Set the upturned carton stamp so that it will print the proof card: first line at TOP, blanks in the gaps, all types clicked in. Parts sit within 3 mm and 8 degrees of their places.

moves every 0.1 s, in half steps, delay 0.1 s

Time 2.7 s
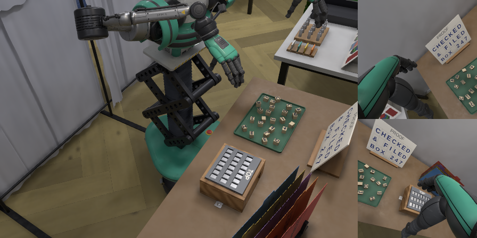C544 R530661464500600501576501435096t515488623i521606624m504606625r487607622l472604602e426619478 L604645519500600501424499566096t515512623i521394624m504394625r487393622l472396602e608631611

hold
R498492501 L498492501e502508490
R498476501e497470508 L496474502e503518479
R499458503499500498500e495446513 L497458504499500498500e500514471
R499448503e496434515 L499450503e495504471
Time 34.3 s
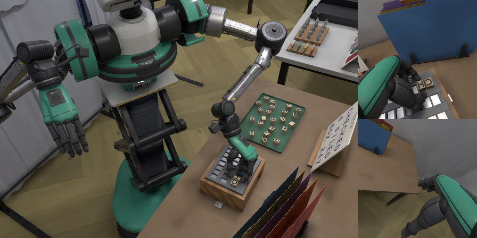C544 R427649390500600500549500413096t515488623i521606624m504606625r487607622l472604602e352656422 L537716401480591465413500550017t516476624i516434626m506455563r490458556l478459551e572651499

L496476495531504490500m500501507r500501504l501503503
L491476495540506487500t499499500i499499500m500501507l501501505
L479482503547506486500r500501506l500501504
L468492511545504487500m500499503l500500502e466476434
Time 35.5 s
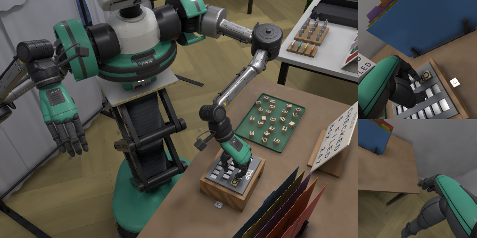C544 R427649390500600500549500413096t515488623i521606624m504606625r487607622l472604602e352656422 L533712403492600505415491552014t515475624i515436624m506457574r490460566l478461559e564644482

Lt500501500i500492502
L499514503
L499504503504502503500i499491502
L501480506504504503500i499491502
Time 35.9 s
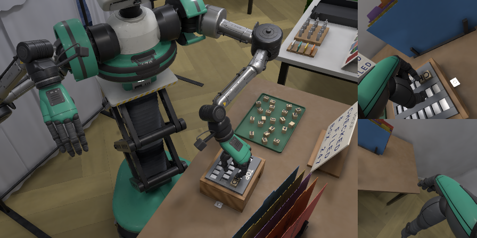C544 R427649390500600500549500413096t515488623i521606624m504606625r487607622l472604602e352656422 L532712403492600505415491552015t515475624i516434624m506457574r490460566l479461559e564644482

L508458516503508505500
L526452550507520510500i499500500
L544466588512536516500i500504499e553476610
L553484610515548517500i500505499e551482635
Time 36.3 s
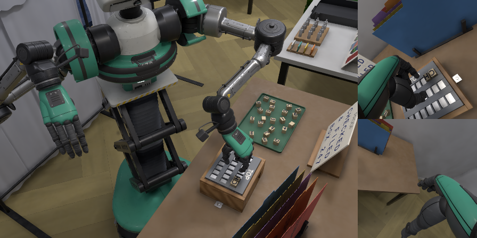C544 R427649389500600500549500413096t515488623i521606624m504606625r487607622l472604602e352656422 L534706408489599509420486558019t515476624i515426626m506456574r490460566l479461559e569641488

L556498617516554515500e538490644
L554504618513556509500
L554502616506558504500i500501500
L551508620497558499500
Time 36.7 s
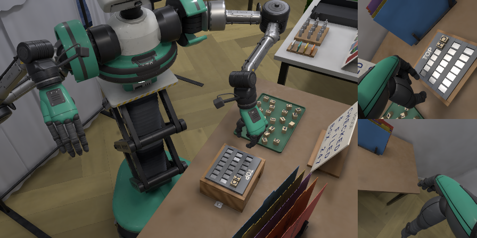C544 R427649390500600500549500413096t515488623i521606624m504606625r487607622l472604602e352656422 L546704432486596524448472581017t515476624i515430626m506457574r490460566l479461559e577639518

L550516618489558496500
L545540612480558496500
L540564596474554497500
L529580566472546498500
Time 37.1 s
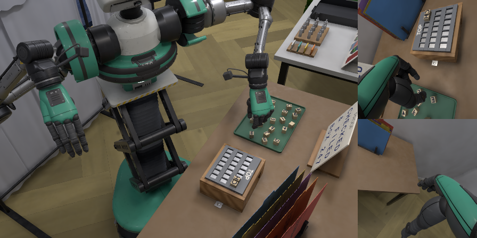C544 R427649390500600500549500413096t515488623i521606624m504606625r487607622l472604602e352656422 L556708457497598520486480597017t515476624i515431626m506457574r490460566l479461559e569640553

L516584534476536500500
L506570513483524502500
L504550503487516502500
L501528502
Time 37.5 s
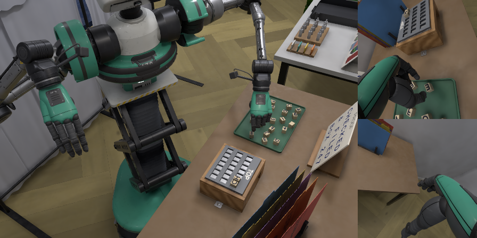C544 R427649390500600500549500413096t515488623i521606624m504606625r487607622l472604602e352656422 L560724466501600503513497599017t515476624i515431626m506457574r490460566l479461559e563639564

L500514500
hold
hold
hold
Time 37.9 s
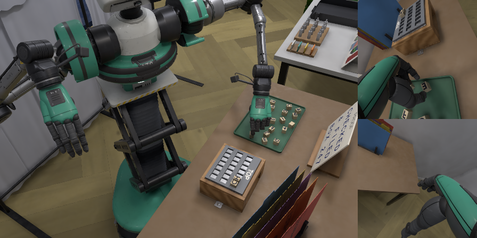C544 R427649390500600500549500413096t515488623i521606624m504606625r487607622l472604602e352656422 L560729466500600500516500599017t515476624i515431626m506457574r490460566l479461559e564639562

L500506500
L500514500
L499518498
L499520498t500498500i500504500
L500518500t500492500i500506500
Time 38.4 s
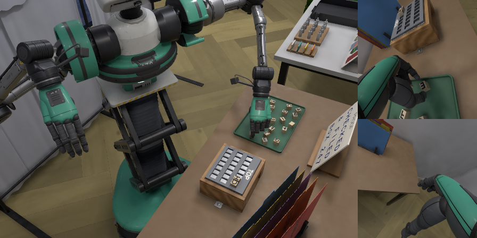C544 R427649390500600500549500413096t515488623i521606624m504606625r487607622l472604602e352656422 L560731465500600500516500599017t515476624i515431626m506457574r490460566l479461559e565640561

L501514502t500491500i500506500
L500508500t500496500i500506500
Lt500497500
Lt501497499i501505498
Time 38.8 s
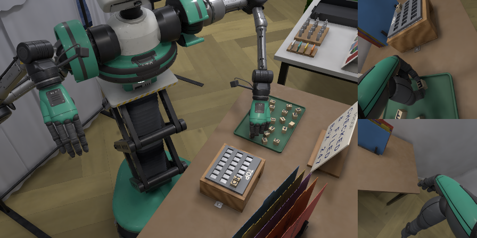C544 R427649390500600500549500413096t515488623i521606624m504606625r487607622l472604602e352656422 L560734465500600500516500599008t515469624i515436626m506457574r490460566l479461559e566640560

Lt501490497i502510497m500500497r500500497l500500498
Lt501486495i502513495
Lm500500497r500500497l501500497
L500498500t501487496i502514496m500500497r500500497
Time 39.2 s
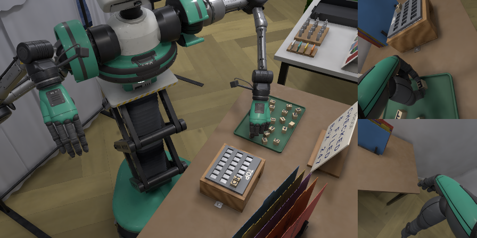C544 R427649390500600500549500413096t515488623i521606624m504606625r487607622l472604602e352656422 L560734465500600500516500599006t515468624i516438625m506456572r490460564l479461558e566640560

L500492500m500500497r500500497l501499498
L500484500m500500497r500500497l500500498
L500464500503496501500
L498440496509490500500t502486496m500500497r500500497l500500498
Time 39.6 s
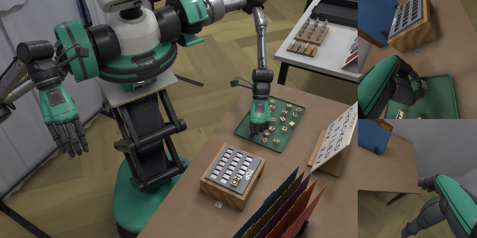C544 R427649390500600500549500413096t515488623i521606624m504606625r487607622l472604602e352656422 L560733465500600500516500599006t515468624i516439626m507456569r491460561l479460555e565640560

L496410487519476502500
L492392470529462504500
L483400442532452507500m500500497r499499499l500499498
L474420413529448510500
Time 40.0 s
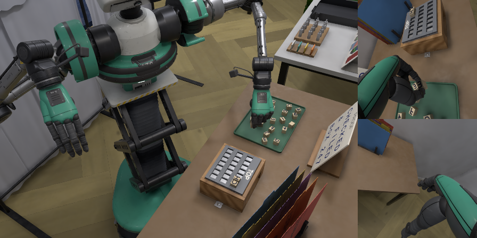C544 R427649390500600500549500413096t515488623i521606624m504606625r487607622l472604602e352656422 L559715463497599512500488599005t515468624i516439626m507456566r491460558l479460553e565639561

L466448392521444512500e555496356
L461470381514444511500m500499499r500499499l500499499
L460484379503442507500
L456496381494442505500
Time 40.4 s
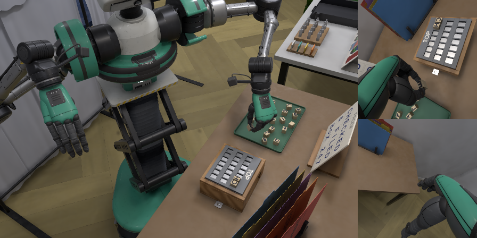C544 R428649390500600500549500413096t515488623i521606624m504606625r487607622l472604602e352656422 L553703442482595524464471588006t515468624i516439626m507456563r490459557l478459551e576638534

L455496382486442498500r500498499
L456498386481444493500
L461508401480454490500e478502393
L467522423483464488500e473510411
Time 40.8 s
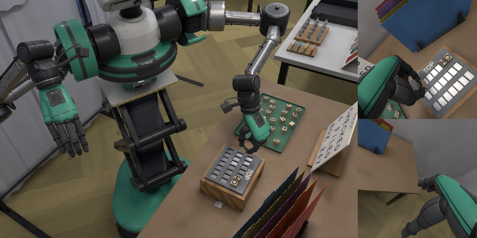C544 R427649390500600500549500413096t515488623i521606624m504606625r487607622l472604602e352656422 L543702416475597508430477568006t515468624i516439626m507455563r490457556l478459551e575639507

L481532456489474490500e479516443
L492534484491482495500e490514474
L499528498e496512491
L500514500
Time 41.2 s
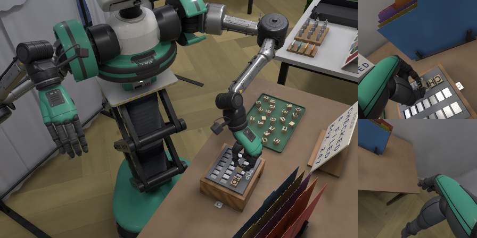C544 R427649390500600500549500413096t515488623i521606624m504606625r487607622l472604602e352656422 L539708405481598495416487553006t515468624i516439626m507455563r490457556l478459551e571641493

L500506500499500498500
hold
hold
hold
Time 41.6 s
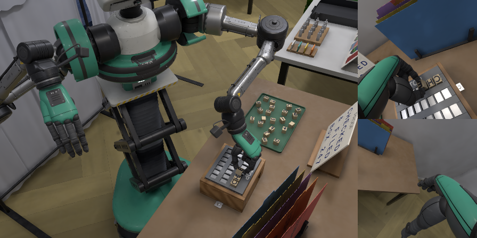C544 R427649390500600500549500413096t515488623i521606624m504606625r487607622l472604602e352656422 L539710405482598494416488553006t515468624i516439626m507455563r490457556l478459551e571642493

L501504502499498498500
L500510504497496495500
L497514504
L498514501
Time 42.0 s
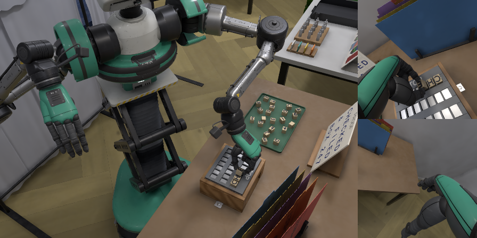C544 R427649390500600500549500413096t515488623i521606624m504606625r487607622l472604602e352656422 L539711405484598493415490552006t515468624i516439626m507455563r490457556l478459551e571643493

L503510501
L504506500
L505504502501500497500
L503504501502500495500
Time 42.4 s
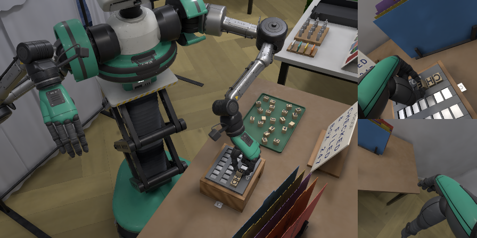C544 R427649390500600500549500413096t515488623i521606624m504606625r487607622l472604602e352656422 L539714405485599492415491551006t515468624i516439626m507455563r490457556l478459551e570644493

L497504499505500487500
L492504497508500479500
L492504497509500478500
L492502497508500480500
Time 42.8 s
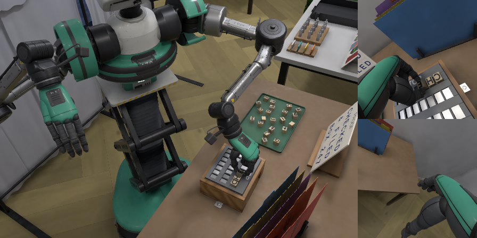C544 R427649390500600500549500413096t515488623i521606624m504606625r487607622l472604602e352656422 L539715405494600495414497551006t515468624i516439626m507455563r490457556l478459551e568644489

L495500498505500487500
hold
hold
hold
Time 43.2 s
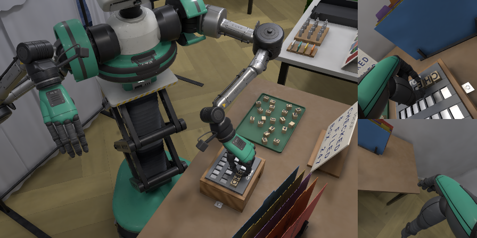C544 R427649390500600500549500413096t515488623i521606624m504606625r487607622l472604602e352656422 L539715405504600499414504551006t515468624i516439626m507455563r490457556l478459551e566644484

L500502500t501493498i501507498
Lt500499500i500501500
Lt500501500i500499500
Lt500502500i500499500
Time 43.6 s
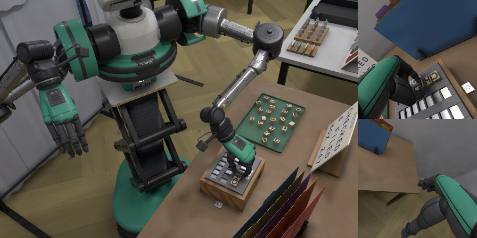C544 R427649390500600500549500413096t515488623i521606624m504606625r487607622l472604602e352656422 L539715405504600499414503551008t515469624i515437626m507455563r490457556l478459551e566644484

Lt500502500i500498500
L500496500t500502500i500498500
L500488500t500504500i500495500m500502503r500501504l500500502
L500482500501500502500t500503500i500497499m500502505l500501503
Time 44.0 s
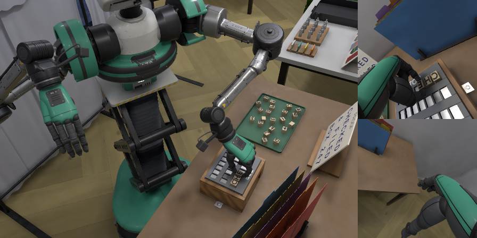C544 R427649390500600500549500413096t515488623i521606624m504606625r487607622l472604602e352656422 L539715405504600499414503551011t515471624i515435626m507455563r490457556l478459551e566644484

L499480503504502509500m500501507r500503504l501502506
L497480504508502516500m500500506r500501505
L487486511508502516500m500499505r500501505l500500503e507488510
L479496517507500514500r500500504l500500502
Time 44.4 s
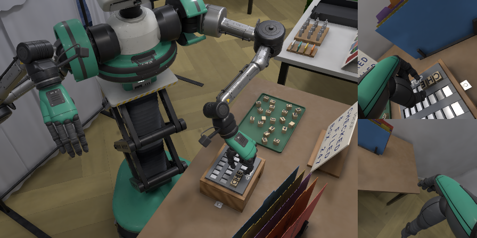C544 R427649390500600500549500413096t515488623i521606624m504606625r487607622l472604602e352656422 L538711405496600503415495552014t515474624i515432625m507457571r490460562l479461557e567643485

L484506512504500509500m499500502l500500502
L494514505m499500502
L500518500r500500501
L500520500
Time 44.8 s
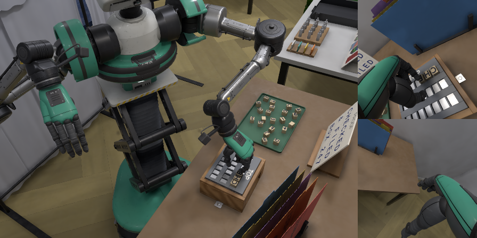C544 R427649390500600500549500413096t515488623i521606624m504606625r487607622l472604602e352656422 L535712407491599505415490552014t515474624i516433625m506457574r490460565l479460559e568643486

L499520503i499498501
hold
L497518504i499497502
Li499496502
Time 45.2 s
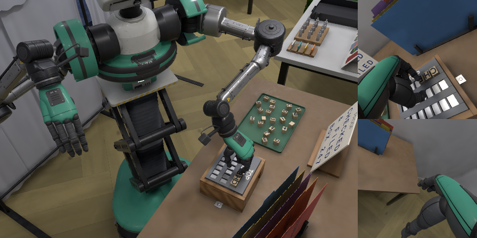C544 R427649390500600500549500413096t515488623i521606624m504606625r487607622l472604602e352656422 L535712407492600504415491552013t515474624i515435625m506457574r490460566l479460559e567643486

L497518504t500502500i499494502
L497512504i499493501
L500502504t500501500i499493501
L509476514503504501500i499493501
L525450528503506501500
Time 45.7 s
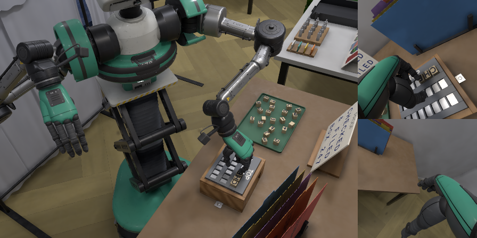C544 R427649390500600500549500413096t515488623i521606624m504606625r487607622l472604602e352656422 L535712408491600505415490552017t515476624i515430626m506456574r490460566l479460559e568643486

L552450557500514500500i500501500e538470584
L577470587499524498500e544478630
L591488603499528498500i500503499e538494662
L594496604498530496500i500502499e519498668
